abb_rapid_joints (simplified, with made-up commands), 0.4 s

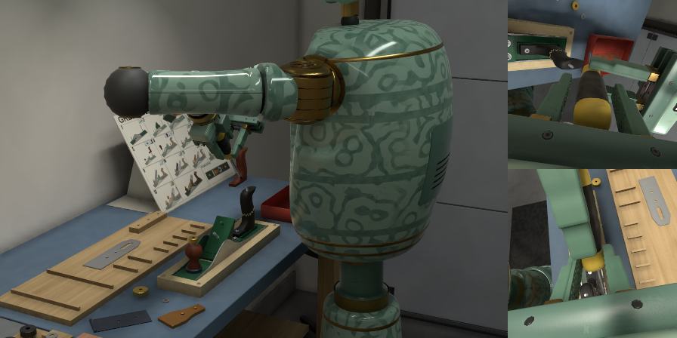R joints 68 47 -75 129 98 -61 2, 383 -26 1119, 2 71 -70, 100 -1 1, 26. L joints 98 40 -103 127 102 -44 96, 381 0 1142, -1 -67 -74, 0 -74 67, 49. Torso joints 456. Base. Camera -441 1504 1616, 42 -86 -30, -90 -44 0
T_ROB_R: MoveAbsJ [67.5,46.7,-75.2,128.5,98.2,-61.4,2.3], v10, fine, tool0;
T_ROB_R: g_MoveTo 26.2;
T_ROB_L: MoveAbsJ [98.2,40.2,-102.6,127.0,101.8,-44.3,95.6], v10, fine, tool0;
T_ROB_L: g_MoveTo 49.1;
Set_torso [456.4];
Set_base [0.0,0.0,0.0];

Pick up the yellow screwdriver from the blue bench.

T_ROB_R: MoveAbsJ [67.4,46.9,-75.0,128.5,98.2,-61.2,2.1], v10, fine, tool0;
T_ROB_R: g_MoveTo 0.5;
T_ROB_L: MoveAbsJ [97.6,39.6,-103.0,126.5,100.2,-43.6,96.1], v20, fine, tool0;
Set_base [0.0,0.1,0.0];
